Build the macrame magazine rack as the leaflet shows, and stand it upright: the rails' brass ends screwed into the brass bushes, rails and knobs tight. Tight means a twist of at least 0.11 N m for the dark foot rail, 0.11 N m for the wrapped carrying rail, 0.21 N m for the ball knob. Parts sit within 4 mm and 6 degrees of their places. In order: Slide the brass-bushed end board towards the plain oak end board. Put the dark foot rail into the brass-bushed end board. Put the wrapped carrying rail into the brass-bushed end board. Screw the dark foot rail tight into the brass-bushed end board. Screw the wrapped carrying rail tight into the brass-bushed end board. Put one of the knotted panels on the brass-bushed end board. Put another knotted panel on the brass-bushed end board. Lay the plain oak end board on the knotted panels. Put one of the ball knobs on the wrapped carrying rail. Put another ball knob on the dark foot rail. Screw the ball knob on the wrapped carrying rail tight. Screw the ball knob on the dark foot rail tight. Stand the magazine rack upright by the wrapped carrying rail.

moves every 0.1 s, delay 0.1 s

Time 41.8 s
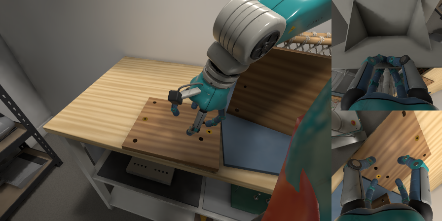C542 R515567320478596518523487596066t500460623i539500623m500539623r460500623e593496336 L372507177505600501415504553002t500509621i508500622m500493622r493500622e410437118 E454542

Li473491478m499528477r526492479
Li473491479m499528477r525491480
Li473491479m499528477r526492479
R500500500 L500498500i473491479m499528477r526492479
Li473491479m499528477r526491480
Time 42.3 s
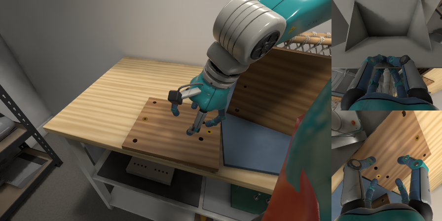C542 R515567320478596518523487596066t500460623i539500623m500539623r460500623e593496336 L372507177505600501415504553002t500509621i508500622m500493622r493500622e410437118 E454542

Li473491479m499528477r526492479
Li473491479m499528477r526492479
Li473491479m499528477r526492479
Li473491479m499528477r526492479
Li473491479m499528477r526492479 B499500496
Li473491479m499528477r526492479 B498500487
